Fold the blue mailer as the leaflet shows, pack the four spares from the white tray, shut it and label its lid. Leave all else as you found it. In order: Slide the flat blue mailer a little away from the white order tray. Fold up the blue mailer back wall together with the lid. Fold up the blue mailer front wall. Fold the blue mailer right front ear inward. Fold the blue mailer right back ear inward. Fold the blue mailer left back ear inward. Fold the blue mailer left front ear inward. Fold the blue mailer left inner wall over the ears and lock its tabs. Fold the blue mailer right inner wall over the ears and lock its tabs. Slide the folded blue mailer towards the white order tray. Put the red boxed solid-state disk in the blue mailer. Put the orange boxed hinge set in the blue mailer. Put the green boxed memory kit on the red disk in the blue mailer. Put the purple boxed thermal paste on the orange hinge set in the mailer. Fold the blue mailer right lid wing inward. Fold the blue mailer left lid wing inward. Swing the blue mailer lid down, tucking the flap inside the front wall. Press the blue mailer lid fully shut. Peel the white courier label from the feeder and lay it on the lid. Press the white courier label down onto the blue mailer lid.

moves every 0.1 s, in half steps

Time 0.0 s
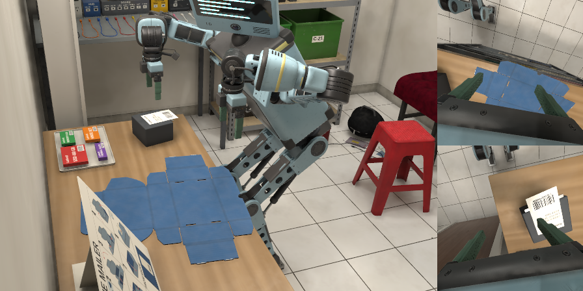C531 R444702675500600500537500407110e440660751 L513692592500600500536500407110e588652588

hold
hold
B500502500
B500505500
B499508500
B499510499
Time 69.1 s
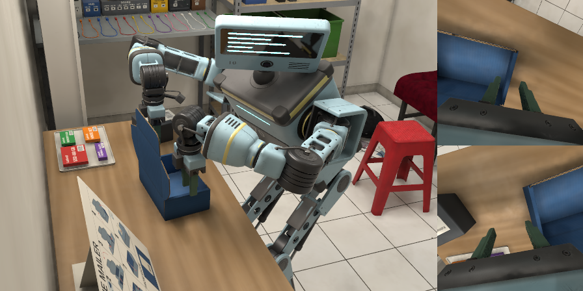C531 R450709603500600500527500404069e435661675 L485710535501600502545501411040e553674507

R400514558501582501533e495512572 L524466473527470493500e533486488
R378514521501588501500e497510528 L530478465545448489504e544512482
R368514500501590501500e497510500 L533490459554438487500
R366514494500590503500e496510479 L536492460554438487500
R364514492501588504500e498508463 L536494462554438487500
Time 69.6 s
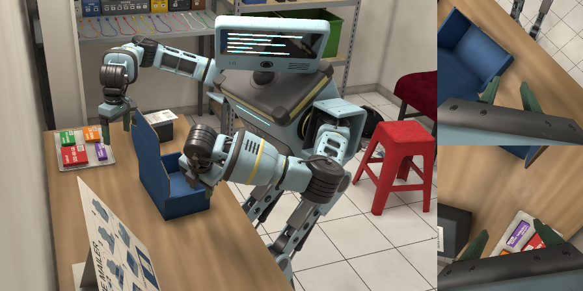C531 R417713607499600501448500415095e434664683 L493705526499589545583526450044e565677502

R367514492503586503500e499506448 L535492461554438487500
R378514493501580501500 L526488461553440488500
R391512494501572504500 L516484462550442488500
R411510494501552504500 L498478466551442487500
R431508495500532503500 L479472470553440488500
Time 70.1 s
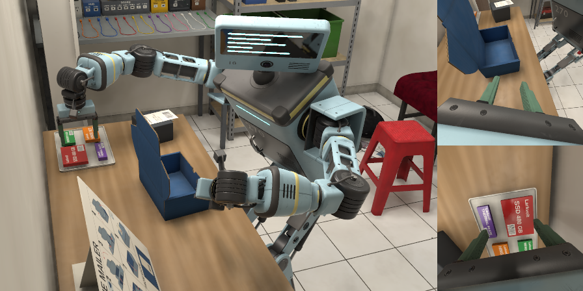C531 R388716605499600504407501462095e434667667 L497700515473560575596523516044e581685498

R458506497500516503500 L466470477553438488500e540518498
L464470480553438488500e542514498
R497500497 L463472483541452491500e524514499
L466474485527470493500e500516500
R499500499500500500500 L470478487514486497500
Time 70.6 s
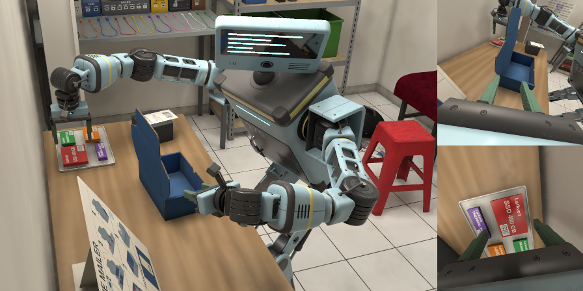C531 R384716605498600504406500466095e435669662 L487693510444535575580500559044e588689497

L479484490
R501500499 L487490496
hold
hold
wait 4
R503500500
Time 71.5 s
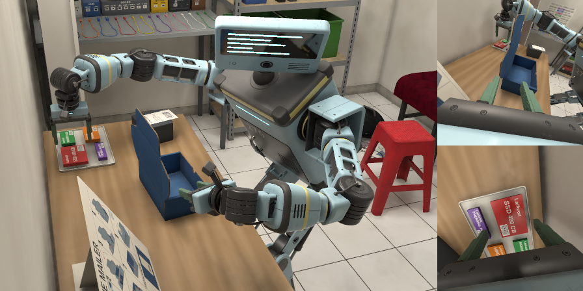C531 R384716605498600504406500467095e435669662 L485691509444534575580500560044e585689497

hold
hold
R499518501
R497536500
R499556499
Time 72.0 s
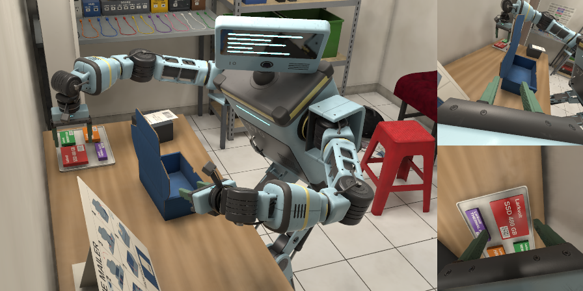C531 R385720605498600504406500467095e434671662 L485691509444534575580500560044e585689497

R499562499
R499552501
R500536500
R500520500
R500506500
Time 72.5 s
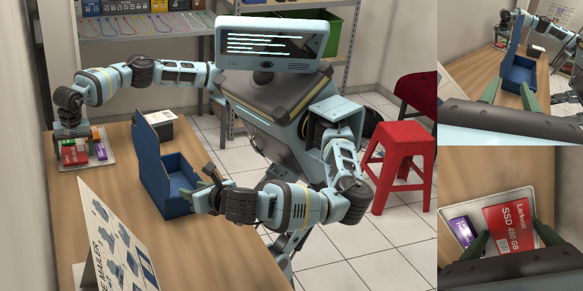C531 R385732605498600504406500467095e433676663 L485691509444534575580500560044e585689497

hold
R500502500500500500476
hold
hold
hold
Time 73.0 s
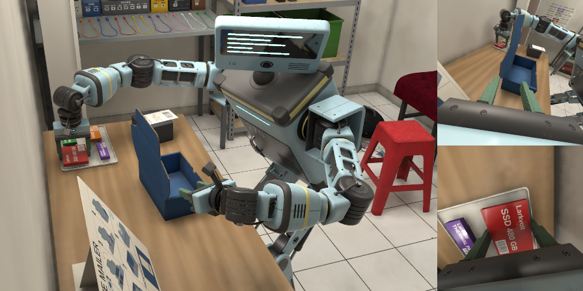C531 R384732605498600503406499467079e433676664 L485691509444534575580500560044e585689497

hold
hold
R501466501
R507430502501494499500
R534406500500472500500
R565412501500452500500e505444545
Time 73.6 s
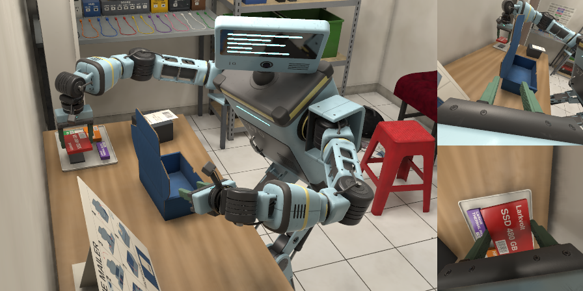C531 R389717605498600503411499454079e434670665 L485691509444534575580500560044e585689497

R586442505500446500500
R600476506501450499500
R612494506501450499500
R626494506501446499500
R636494508500440497500
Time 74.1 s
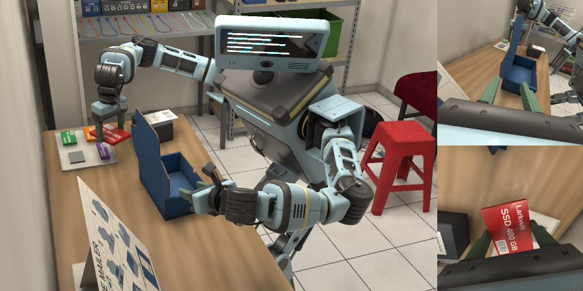C531 R419711607495600502445500417079e434663680 L485691509444534575580500560044e585689497

R638492508499438499500e504490527
R637494501500440500500e506484509
R636494485501440499500e505484482
R619494456501438499500e506482444
R590496415501438499500e510488404
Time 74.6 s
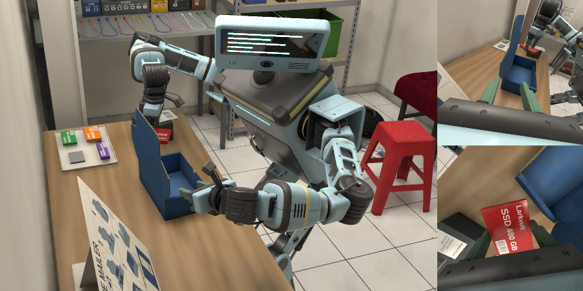C531 R453709601494600500500500400079e435659678 L485691509444534575580500560044e585689497

R565498384500438497500e519492379
R553500371500440497500
R549498369499448501500
R547498371499466501500
R544506373497482500500
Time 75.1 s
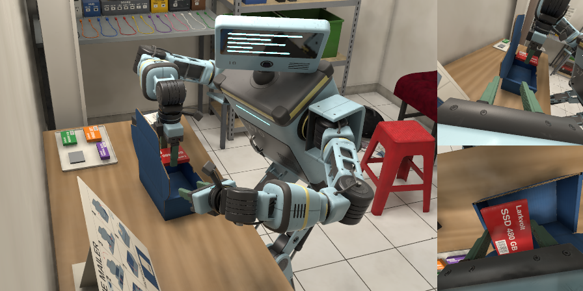C531 R468709567496600499542501409079e444659644 L485691509444534575580500560044e585689497

R541528379
R531556406e552528416
R515588449
R502598482
R497586497
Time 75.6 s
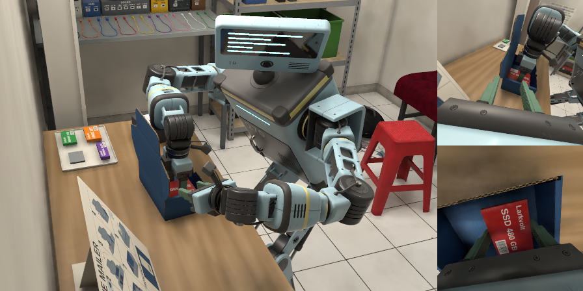C531 R473728551496600498544500410079e454669626 L485691509444534575580500560044e585689497

R499558501500500500510
R500526500
hold
hold
R499500501
hold
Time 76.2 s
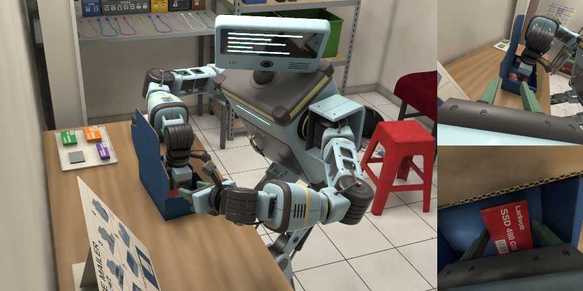C531 R473733551496600498544500410089e453673626 L485691509444534575580500560044e585689497

hold
hold
R500464500
R500426503
R496396515
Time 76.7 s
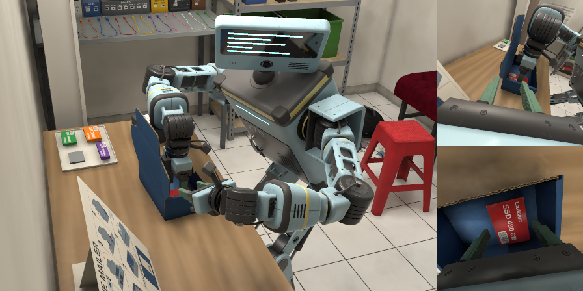C531 R473723551496600498544500410089e454669626 L485691509444534575580500560044e585689497

R488390534500502500500
R475422575500506500500e465450570
R462466613500514500478e442468604
R453492629500534500500e437484619
R453500632501552499500e447490624
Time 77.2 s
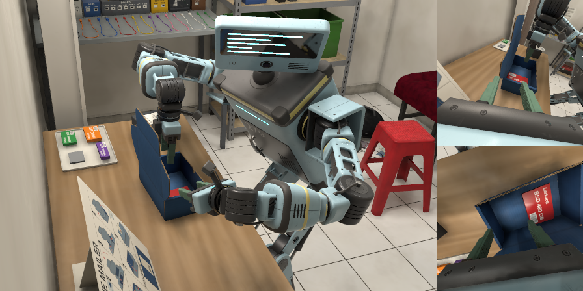C531 R464708576495600498527499404067e443658647 L485691509444534575580500560044e585689497

R453504632501560499500e457496628
R453506632501562499500e467502630
R443508628501562499500e477510628
R428508618501562499500e487514624
R407512599503562497500e496518607
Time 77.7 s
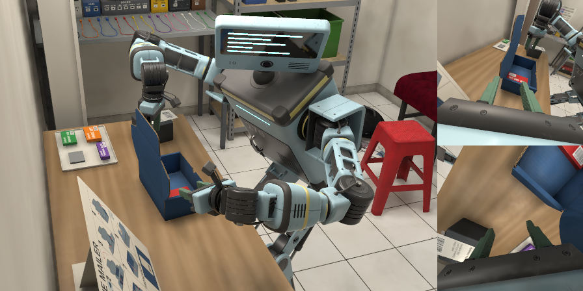C531 R450710607495600500476499403067e435659682 L485691509444534575580500560044e585689497

R390514582501560499500
R382516570501560499500
R379516568501562499500
R377516566501562501500e504518541
R377516566501560501500e504512530
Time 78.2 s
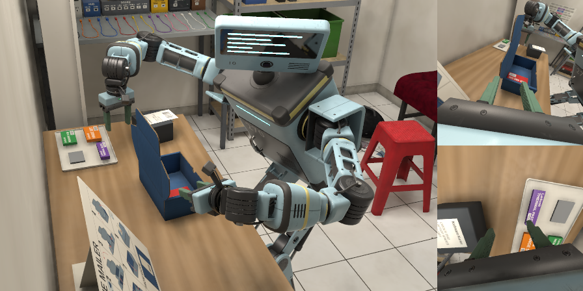C531 R415714628498600503423500436067e435666701 L485691509444534575580500560044e585689497

R385514562501556501500e501514518
R395514555501550501500e500512508
R415512544501534501500e500508503
R437508533500518503500e497506497
R466504516e499504499
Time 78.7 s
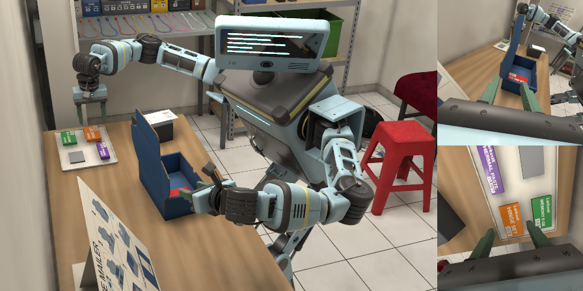C531 R392716641499600504406500465067e435669703 L485691509444534575580500560044e585689497

Re500500500
R499500499500500500500
R501500499
hold
hold
hold
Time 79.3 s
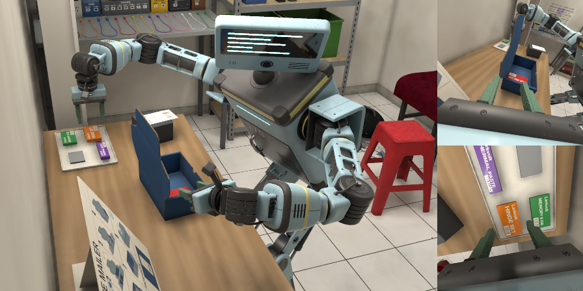C531 R391716641499600504406500465067e435669703 L485691509444534575580500560044e585689497

R499516504
R498536507
R500556508
R500562506
R499554504
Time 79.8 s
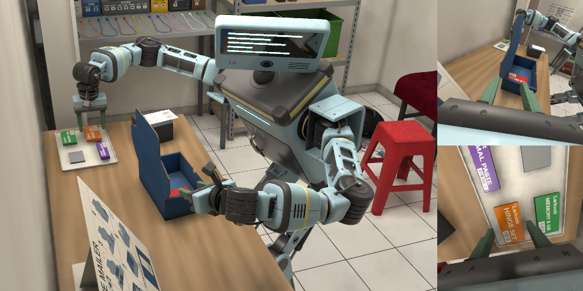C531 R391727642499600504406500465067e435673705 L485691509444534575580500560044e585689497

R499538501500498500500
R500518500
hold
hold
R500500500500500500476
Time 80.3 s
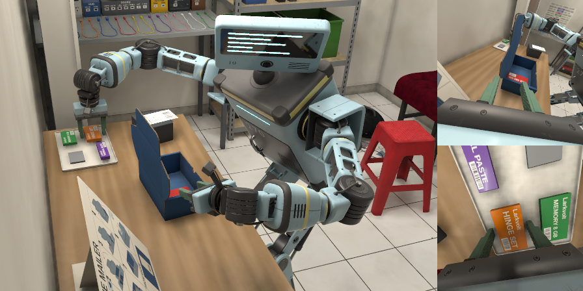C531 R391732642499600504407500464067e435675705 L485691509444534575580500560044e585689497

hold
hold
hold
hold
hold
R500466500500498500500
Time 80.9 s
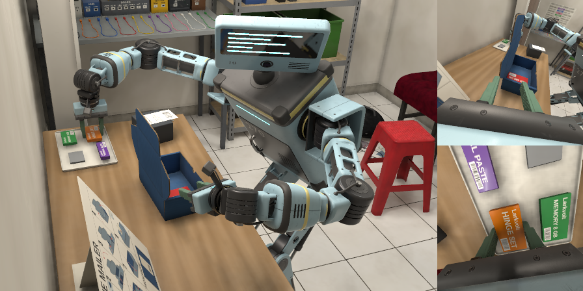C531 R391732643499600504407500464051e435675705 L485691509444534575580500560044e585689497

R504432496500490500500
R527410485500468500500e507464499
R554410470500446500500e509458497
R584438452500436500500
R607474441500434500500
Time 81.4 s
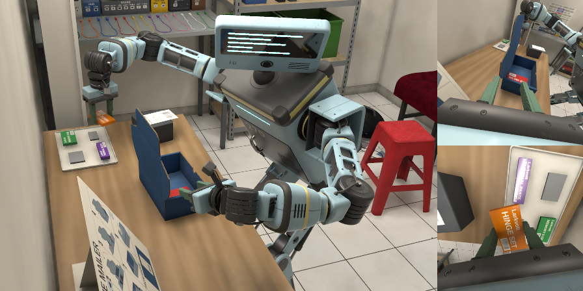C531 R405712635497600503429500429051e436667704 L485691509444534575580500560044e585689497

R614492437500434500500
R615494435500434500500
R617494434501434499500e495482457
R618494432501434499500e497474448
R616494430499434499500e497476436
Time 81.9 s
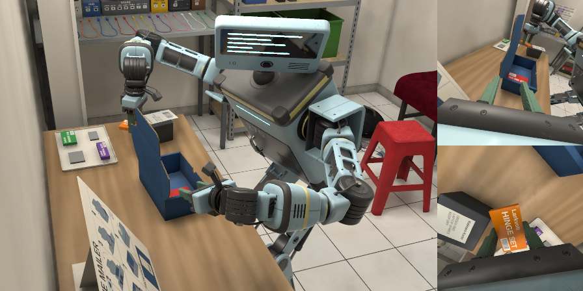C531 R437710617495600501484500401051e435663695 L485691509444534575580500560044e585689497

R610494424499434499500e497480422
R590496407499434499500e500484400
R568496389500438500500e506488383
R551496378500448500500e515492377
R541500373500462500500e524496376
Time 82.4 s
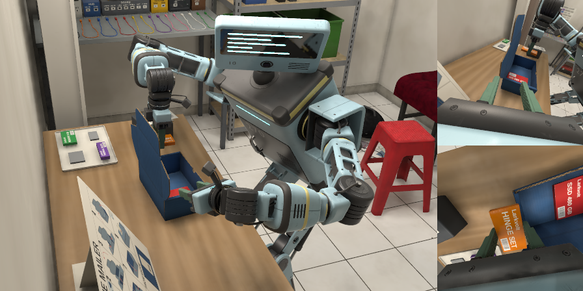C531 R457709589496600499539500408051e437659667 L485691509444534575580500560044e585689497

R534520380499480499500e529510383
R528546397e528520400
R516578437499500501500e514536437
R503598475e498546472
R497592497
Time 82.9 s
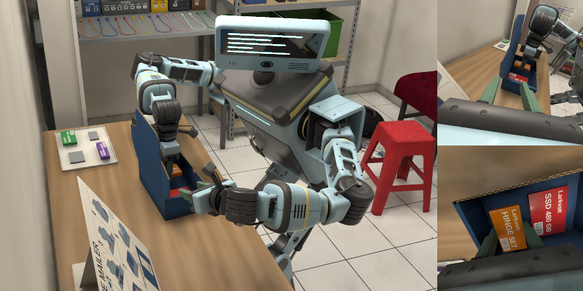C531 R463727571496600499544500410051e442665646 L485691509444534575580500560044e585689497

R497568500497502500510
R499536499
R500512500500500500500
hold
hold
R499500501
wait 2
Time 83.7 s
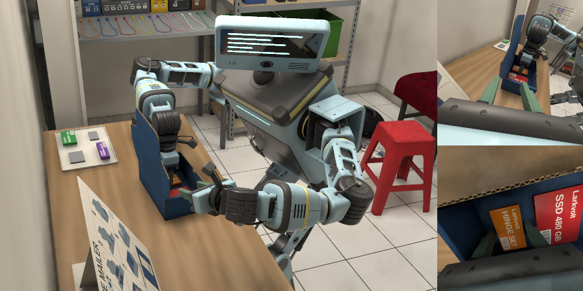C531 R463733571496600498544500410061e440670645 L485691509444534575580500560044e585689497

hold
R500468500
R500430503
R497400511
R493392527
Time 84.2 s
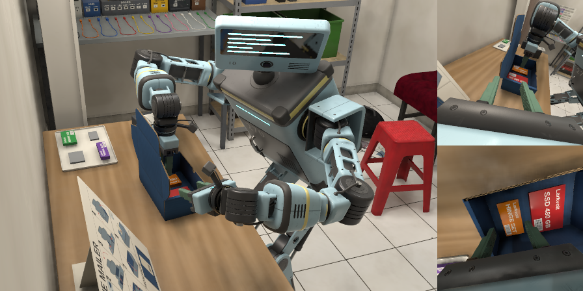C531 R462717573496600497544500410061e441664647 L485691509444534575580500560044e585689497

R482420565500506500500e489458563
R470460601500514500500e475476600
R464488621501534499500e471492617
R459500624501552499500e478500621
R443508614501560499500e487506619
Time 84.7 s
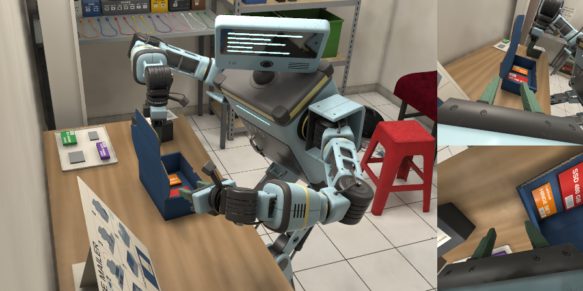C531 R453709601495600498516499401061e436658673 L485691509444534575580500560044e585689497

R424510599501562499500
R400512575501564499500
R383512552501564499500
R378512541501562499500
R375512538501562501500e500510520
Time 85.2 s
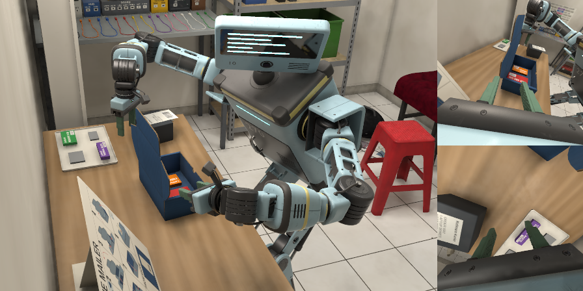C531 R424712618497600501458500409061e434664693 L485691509444534575580500560044e585689497

R374514536501562501500e500506508
R374512536501560501500
R374512536501560501500
R375512535500562503500
R382512534499558501500
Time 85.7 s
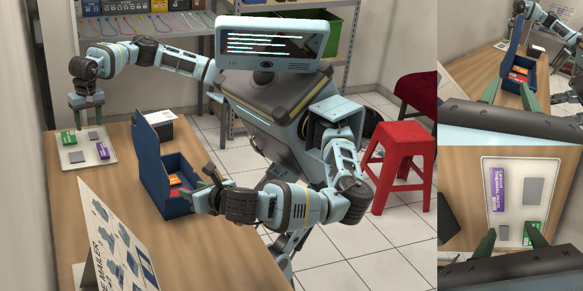C531 R390715627499600503415500447061e433667691 L485691509444534575580500560044e585689497

R393510531500550503500
R415508524501534501500
R438506516501518501500
R465504507
R487500501500500503500
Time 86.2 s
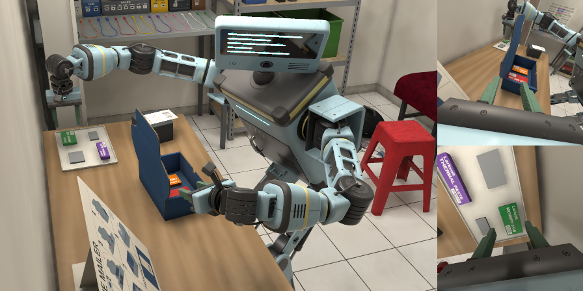C531 R373716632500600504405501468061e432670679 L485691509444534575580500560044e585689497

R499500499
hold
hold
hold
R497518503500498500503
